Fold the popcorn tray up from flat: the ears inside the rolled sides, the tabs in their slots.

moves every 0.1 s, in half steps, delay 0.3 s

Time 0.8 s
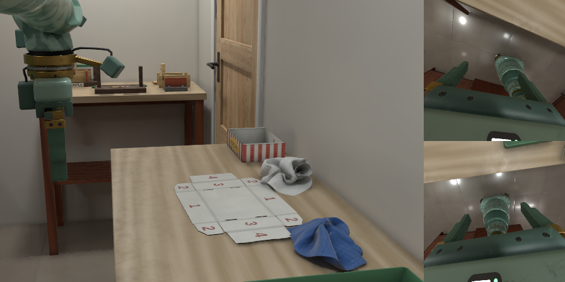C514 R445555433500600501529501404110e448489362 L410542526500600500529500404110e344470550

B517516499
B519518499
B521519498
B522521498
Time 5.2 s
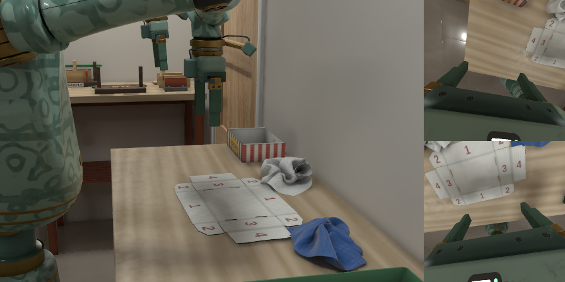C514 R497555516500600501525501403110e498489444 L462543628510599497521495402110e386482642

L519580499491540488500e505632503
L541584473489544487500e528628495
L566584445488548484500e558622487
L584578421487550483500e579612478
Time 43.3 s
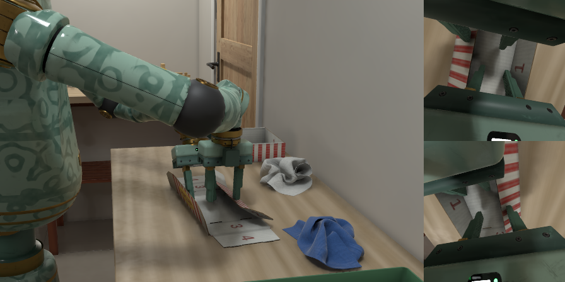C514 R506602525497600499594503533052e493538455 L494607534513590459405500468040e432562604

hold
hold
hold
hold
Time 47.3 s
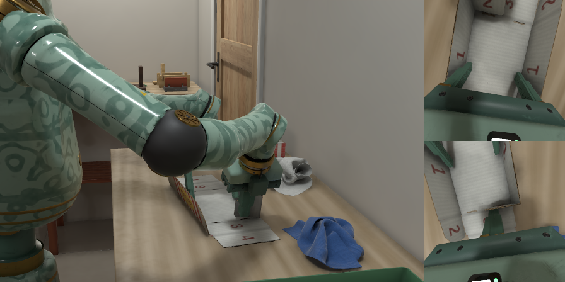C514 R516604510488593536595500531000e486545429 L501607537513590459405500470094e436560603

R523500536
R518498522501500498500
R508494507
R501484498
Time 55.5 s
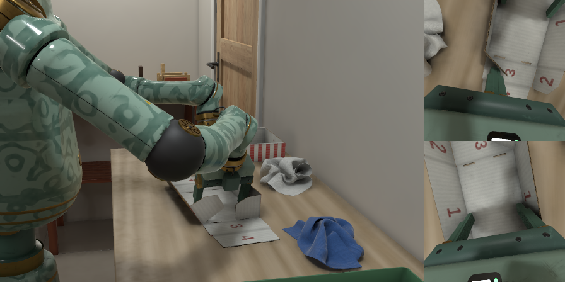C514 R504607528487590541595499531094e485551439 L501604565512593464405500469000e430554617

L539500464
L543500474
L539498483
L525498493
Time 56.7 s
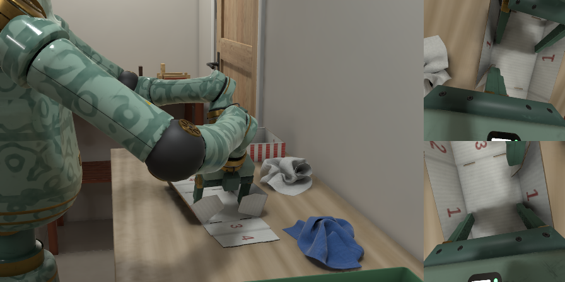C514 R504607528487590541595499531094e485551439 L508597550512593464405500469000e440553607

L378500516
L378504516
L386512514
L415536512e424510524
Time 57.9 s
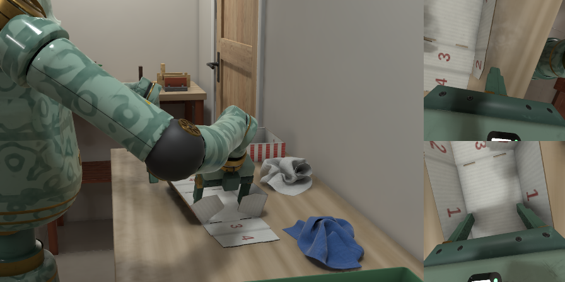C514 R504607528487590541595499531094e485551439 L465604557511593464405500470000e408555627

L556500499
L556500481
L552500465
L536500456
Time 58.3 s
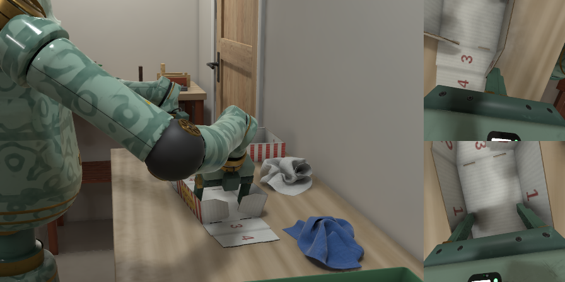C514 R504607528487590541595499531094e485551439 L477604561511593464405500470000e414555625

L521500455
L505500450
L495500449e511518472
L484498454
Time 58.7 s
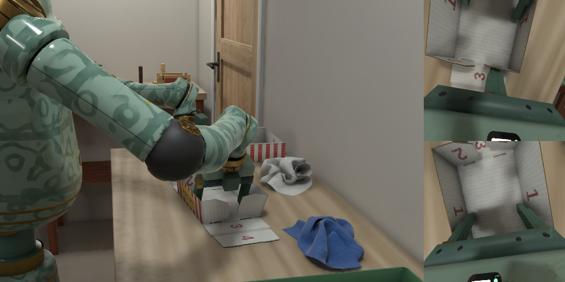C514 R504607528487590541595499531094e485551439 L487604555511593464405500470000e424557618

L479500465
L484500479
hold
hold
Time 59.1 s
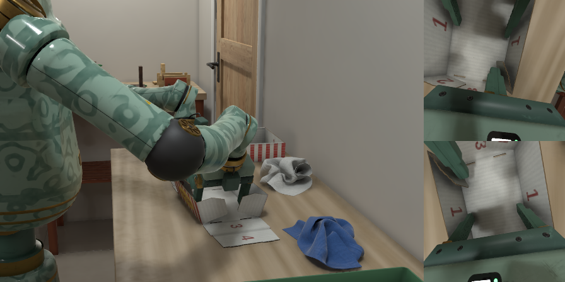C514 R504607528487590541595499531094e485551439 L486604544511593465405500470000e427560613

hold
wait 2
L501502503
hold
hold
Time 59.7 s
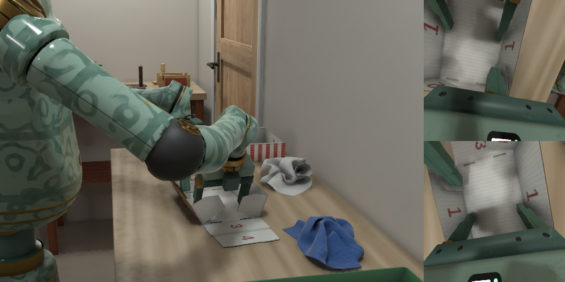C514 R504607528487590541595499531094e485551439 L484604542511593464405500470000e427560612

hold
L503482502
L505462503
L509442508499494502500
L510434515500484504511
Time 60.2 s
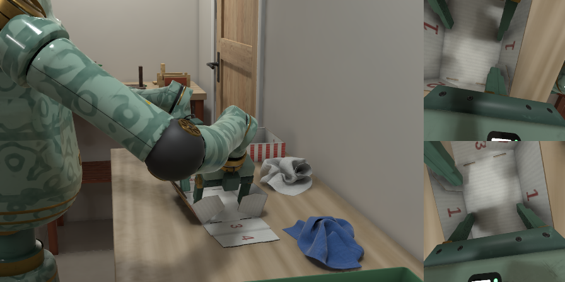C514 R504607528487590541595499531094e485551439 L484604542511593464405500470000e427560612

L509450533504462509500
L508474551506442515515
L507494561505428519500
L505502567506422522510
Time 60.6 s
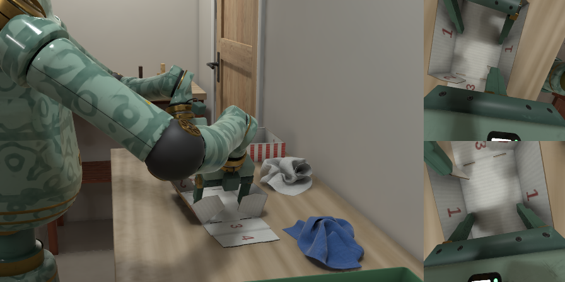C514 R504607528487590541595499531094e485551439 L485593543512593465407499464005e430555615

L504504569508418523500
L504506569508418523511e498478520
L504504569508418523500e497480517
L503504568506420522508
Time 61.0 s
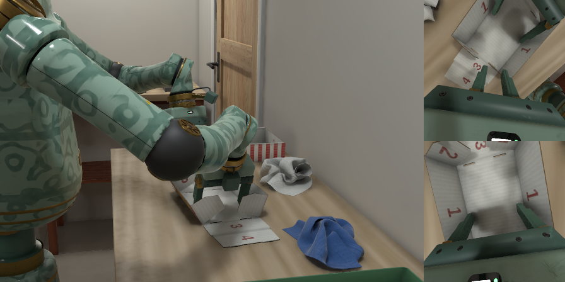C514 R504607528487590541595499531094e485551439 L486590556515596476436491424030e430549621

L501510563507424520500
L501522556508432518500
L501546539507452513500
L500568521503474506500
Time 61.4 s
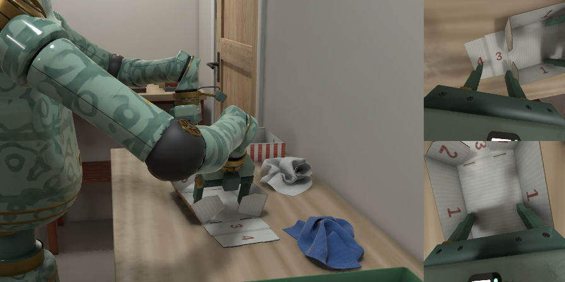C514 R504607528487590541595499531094e485551439 L487591570509599489492489401049e429543625

L501568507501490503500
L501552503500498500503
L502536501
L500522500
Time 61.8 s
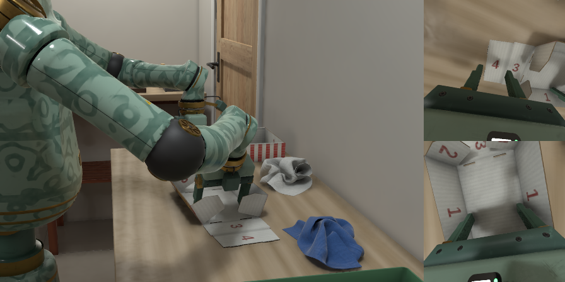C514 R504607528487590541595499531094e485551439 L487600579502600495529494405049e429544625

L502514501
L500510500
L502510501
hold
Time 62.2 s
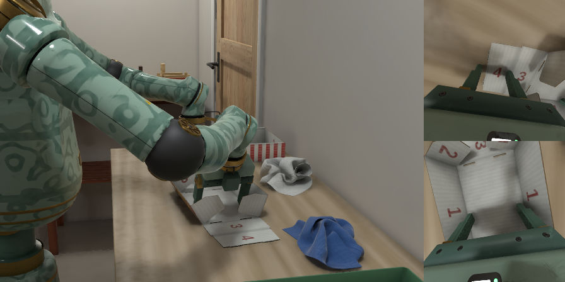C514 R504607528487590541595499531094e485551439 L487608579502600495530495405052e427548623

hold
R497516501 L503508490
R498518503 L505506480
R498520503 L505504475
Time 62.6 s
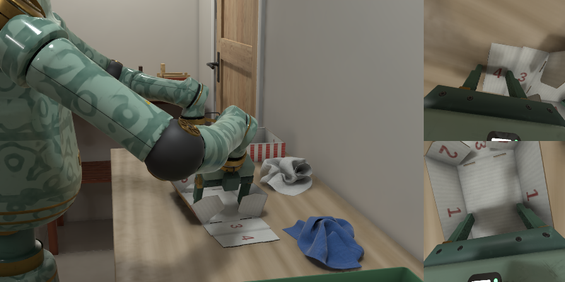C514 R504607528487590541595499531094e485551440 L487609579501600496530495405052e428548623

L506504478
hold
hold
L503500490
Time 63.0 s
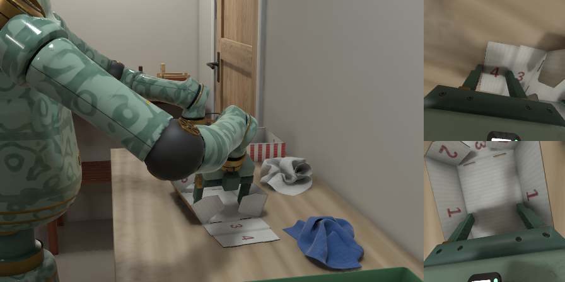C514 R504607529487590541595499531094e485551440 L487609577501600496531496405052e429548622

L503496490
L502496497
L501496503
L500502504
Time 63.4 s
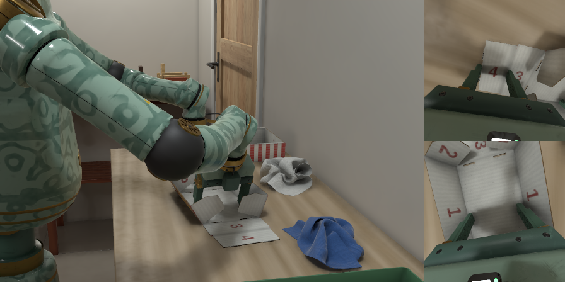C514 R504607529487591540595499531094e485551440 L488609577501600497530496405054e429549622

L501508503
L502506497
L504506489
L505504487
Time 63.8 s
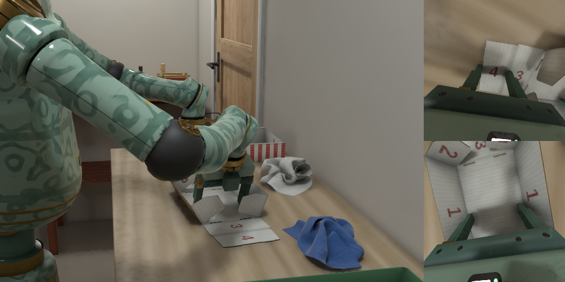C514 R504607529487590541595499531094e485551440 L487609577502600495530495405052e428548622

L505502487
L504500489
L504496489
L504490489
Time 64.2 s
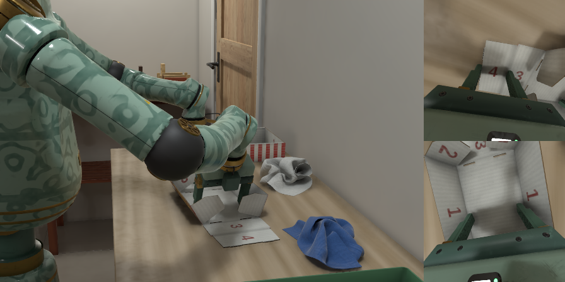C514 R504607529487591540595499531094e485551440 L487609576501600497531496405054e429548622

L505482487
L507476483
L508474482
L508474477496500500500
L509476475
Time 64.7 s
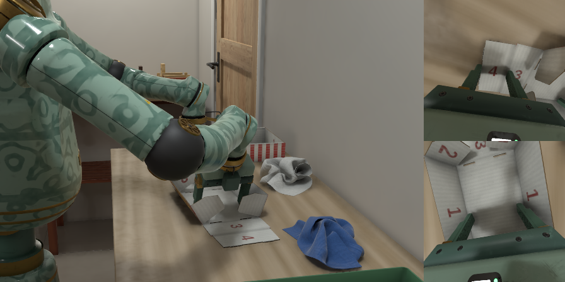C514 R504607529487591540595499531094e485551440 L488607576501600497531496405054e430548622

L510480471502500501500
L510488471506500501460
L507494483504502500460
L505498496500502500464
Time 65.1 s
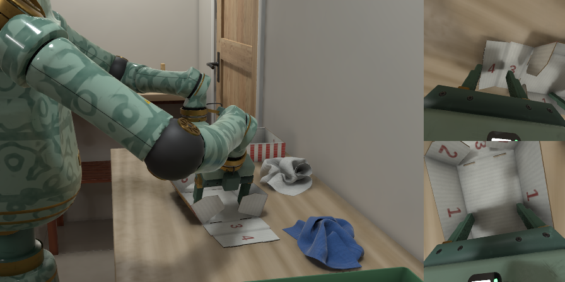C514 R504607529487591540595499531094e485551440 L488601574501600497531497405054e432545622

hold
L503498499
L504490498
L503476495
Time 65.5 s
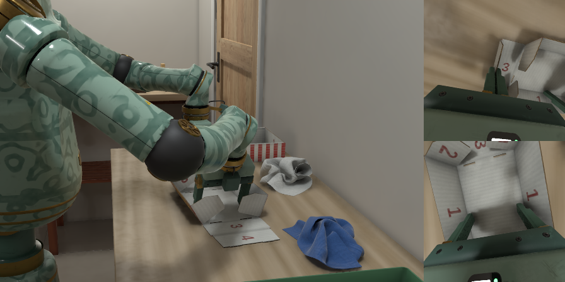C514 R504607529487590541595499531094e485551440 L489599570500600500531500405001e436544620

L506464490
L508458482e520484493
L512458470
L514460462
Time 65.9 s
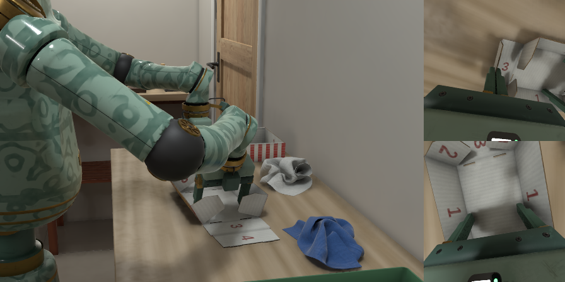C514 R504607529487590541595499531094e485551440 L490597570500600500531500405001e437542620

L517468454500500500500
L518478453
L512486470
L506486490
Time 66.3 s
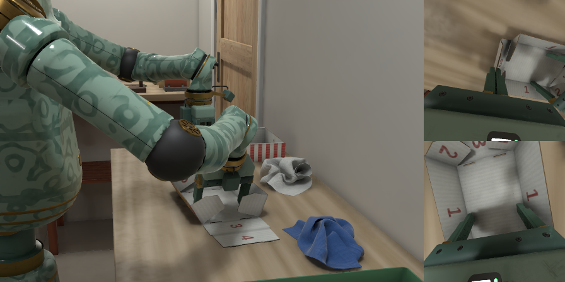C514 R504607529487590541595499531094e485551440 L492588564500600500531500405001e443539617

hold
hold
hold
L501498498500500500523
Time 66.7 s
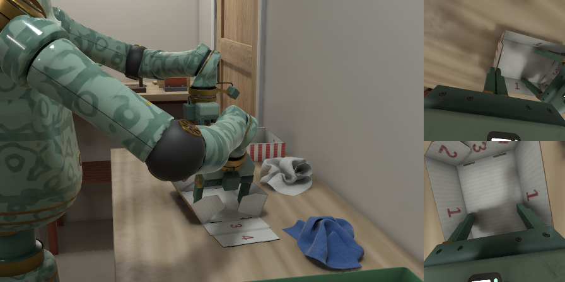C514 R504607529487590541595499531094e485551440 L494586557500600500531500405001e448537613

hold
R497520501
hold
L501502507498500499512
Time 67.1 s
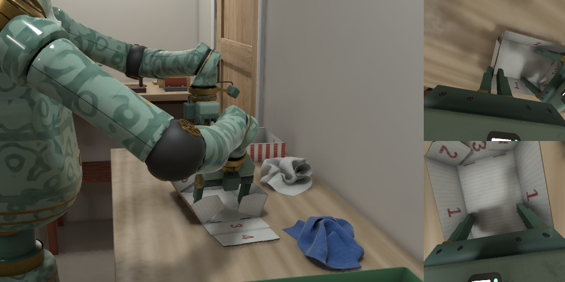C514 R505607529487590541595499531094e485551440 L494585557500600500531500405023e448536613

L494492527490500497500
L488484546484504496503
L489488540487518495500
R497516501 L496496523496536495505e475516516
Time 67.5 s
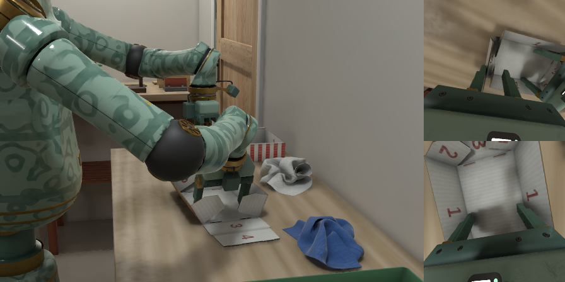C514 R505607529487590541595499531094e485551440 L493585558501600499531499405035e447536613

R498500499 L501502519499562493500
R498482495 L500502521500584488506
R500464491494500499500 L497500526501596487500
R502452488487500495497 L495500525501600487506e475520507
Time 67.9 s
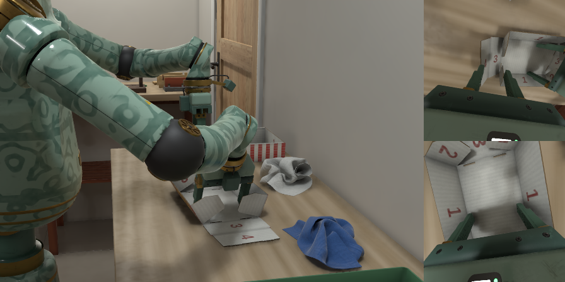C514 R504607529487590541595499531094e485551440 L492582565504600491512491401043e440538620

R507438476476500493500 L498500524501602487500e475522504
R513430461468500491500 L499502527501600487504e475522504
R517450441463500488500 L496510532495588484500
R519476426460500486503 L491520532488574484500
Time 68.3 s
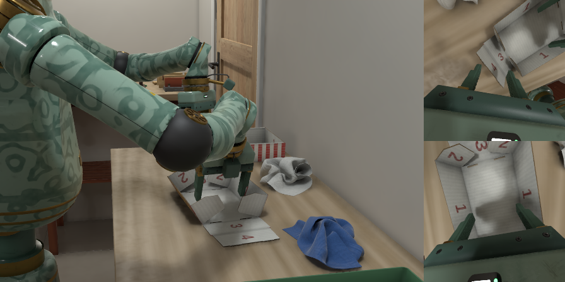C514 R505599526489593534595500531091e488547439 L491583570506599487444493418055e434542623

R516494431465500489500 L490540529479546484500
R513502448474498492500 L493556524476522486500
R507504472486498497500 L497554510480508491500
L500542496490502494500
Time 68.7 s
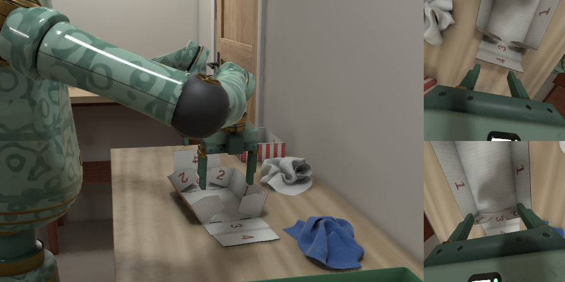C514 R508590514498600509595499531094e494534439 L491585577507597477407499464059e427547624

L500522491
L499508497
hold
hold
